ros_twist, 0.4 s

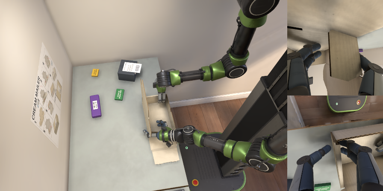R 371 -270 40, 1 16 -99, 0 99 16, 21, tips 0 -19 143, 12 19 146, -12 19 146. L 445 -89 31, 46 -68 -57, 88 46 15, 78, tips 0 52 145, 12 -44 144, -12 -43 147. Base. Camera 549 434 1180, -6 -54 -84, -99 13 -1

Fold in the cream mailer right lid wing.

right_twist: {linear: {x: -0.001, y: -0.002, z: 0.009}, angular: {x: 0.03, y: 0.01, z: -0.01}}
right_gripper: {position: 0.044}
right_thumb: {thumb_x: 0.000, thumb_y: -0.005, thumb_z: 0.003}
right_index: {index_x: 0.000, index_y: 0.008, index_z: 0.003}
right_middle: {middle_x: 0.000, middle_y: 0.006, middle_z: 0.003}
left_twist: {linear: {x: 0.000, y: 0.000, z: 0.000}, angular: {x: 0.00, y: 0.00, z: 0.00}}
left_gripper: {position: 0.075}
left_thumb: {thumb_x: 0.000, thumb_y: 0.000, thumb_z: 0.000}
left_index: {index_x: 0.000, index_y: 0.000, index_z: 0.000}
left_middle: {middle_x: 0.000, middle_y: 0.000, middle_z: 0.000}
cmd_vel: {linear: {x: 0.000, y: 0.000}, angular: {z: 0.000}}
